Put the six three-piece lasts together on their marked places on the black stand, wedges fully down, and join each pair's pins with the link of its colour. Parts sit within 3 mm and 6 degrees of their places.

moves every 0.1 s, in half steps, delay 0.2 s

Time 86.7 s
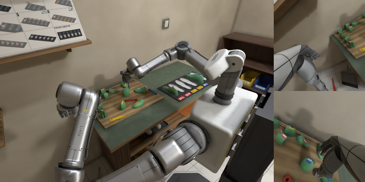C534 R474665517501600499458501591050t513517634i526584635m507584635r489544571e573597510 L424631385500600500571500430104t509510633i525388635m507387635r489387631e452632296

hold
hold
hold
hold
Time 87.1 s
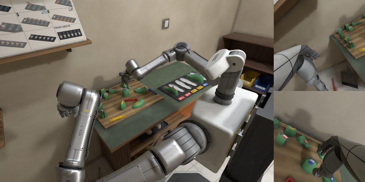C534 R473667516500600500458500591050t513517634i526584635m507584635r489544571e572598510 L424631385500600500571500430104t509510633i525388635m507387635r489387631e452632296

R506500502
hold
hold
hold
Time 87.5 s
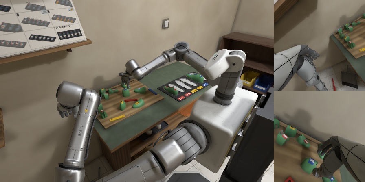C534 R473667516500600500458500591050t513517634i526584635m507584635r489544571e572598510 L424631385500600500571500430104t509510633i525388635m507387635r489387631e452632296

R504524500500502500500
R504550502
R504560502
R502550500
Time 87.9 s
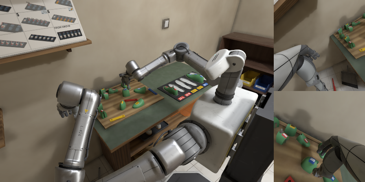C534 R474670516500600500459500591050t513517634i526584635m507584635r489544571e572599510 L424631385500600500571500430104t509510633i525388635m507387635r489387631e452632296

R502538498
R504528498
R504514500500500500500
hold
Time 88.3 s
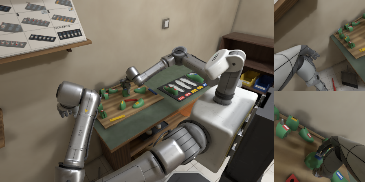C534 R473680517500600500459500591050t513517634i526584635m507584635r489544571e570606511 L424631386500600500571500430104t509510633i525388635m507387635r489387631e452632296

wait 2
Rt501504500i500497500m500497500
Rt501505500i500495500m500495500
Rt501505500
Rt501504500i500496500m500495500
